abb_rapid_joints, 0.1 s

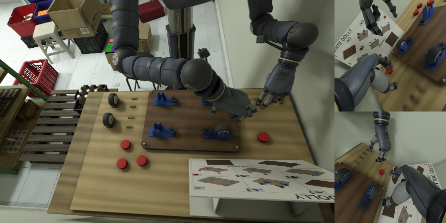R joints 48 19 -38 86 63 -79 -30, 578 -42 1060, 2 4 -100, 34 94 4, 80, tips 15 0 124, 24 94 125, 6 94 125, -10 40 66, -21 39 59. L joints 20 12 -13 105 33 -87 -21, 526 129 993, 0 0 -100, -73 69 0, 46, tips 16 -16 124, 24 -77 126, 6 -78 126, -10 -40 66, -21 -39 60. Torso joints 842. Camera 801 -253 1548, -51 4 -86, 25 96 -11
T_ROB_R: MoveAbsJ [47.7,18.7,-38.3,85.8,63.0,-79.3,-30.1], vmax, fine, tool0;
T_ROB_R: g_MoveTo 79.7;
T_ROB_R: Set_thumb [14.7,-0.4,124.4];
T_ROB_R: Set_index [24.0,94.3,125.4];
T_ROB_R: Set_middle [6.1,94.1,125.4];
T_ROB_R: Set_ring [-9.7,40.1,65.9];
T_ROB_R: Set_little [-21.1,38.6,59.2];
T_ROB_L: MoveAbsJ [19.6,12.3,-12.8,105.4,33.5,-87.1,-21.4], vmax, fine, tool0;
T_ROB_L: g_MoveTo 46.4;
T_ROB_L: Set_thumb [15.7,-16.1,124.0];
T_ROB_L: Set_index [24.0,-77.3,125.6];
T_ROB_L: Set_middle [6.4,-77.7,125.7];
T_ROB_L: Set_ring [-9.8,-40.4,65.8];
T_ROB_L: Set_little [-21.1,-38.8,59.7];
Set_torso [841.6];

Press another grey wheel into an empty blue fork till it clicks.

T_ROB_R: MoveAbsJ [42.6,18.2,-31.4,88.4,59.8,-79.4,-28.8], vmax, fine, tool0;
T_ROB_R: Set_thumb [14.7,-1.3,124.6];
T_ROB_R: Set_index [24.1,94.7,125.5];
T_ROB_R: Set_middle [6.1,93.9,125.4];
T_ROB_R: Set_ring [-9.7,40.0,66.0];
T_ROB_R: Set_little [-20.7,38.9,58.3];
T_ROB_L: MoveAbsJ [19.6,12.3,-12.8,105.4,33.4,-87.0,-21.4], vmax, fine, tool0;
T_ROB_L: g_MoveTo 46.5;
T_ROB_L: Set_thumb [15.9,-16.2,124.0];
T_ROB_L: Set_index [24.7,-78.0,124.9];
T_ROB_L: Set_ring [-9.9,-40.6,65.7];
T_ROB_L: Set_little [-20.9,-38.7,59.7];
